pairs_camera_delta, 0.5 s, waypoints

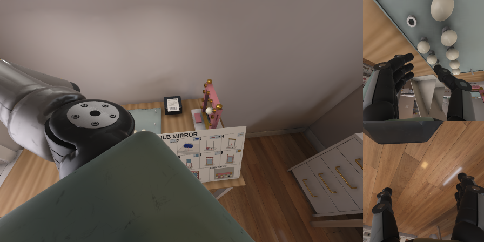R 264 922 699, 8 67 74, 73 -54 42, 126, tips 0 -79 143, 23 77 145, 0 78 144, -23 78 145. L -387 90 769, 41 72 56, 46 -69 56, 43, tips 0 31 145, 23 -29 147, 0 -29 146, -23 -29 147. Base. Head 49 53. Camera 1526, 0 -60 -80

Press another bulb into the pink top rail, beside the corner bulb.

R: position x=+0 y=+0 z=+0 thumb thumb_x=+0 thumb_y=-1 thumb_z=-1 index index_x=+0 index_y=+0 index_z=+0 middle middle_x=+0 middle_y=+0 middle_z=+0 ring ring_x=+0 ring_y=+0 ring_z=+0 | L: position x=-5 y=+7 z=+9 rotation rx=+0.2 ry=-1.0 rz=+0.0 grip=-1 thumb thumb_x=+0 thumb_y=+0 thumb_z=+0 index index_x=+0 index_y=+0 index_z=+0 middle middle_x=+0 middle_y=+0 middle_z=+0 ring ring_x=+0 ring_y=+0 ring_z=+0 | base forward=+0 left=+0 turn_left=+0.0 | head pan=-0.1 tilt=+0.0
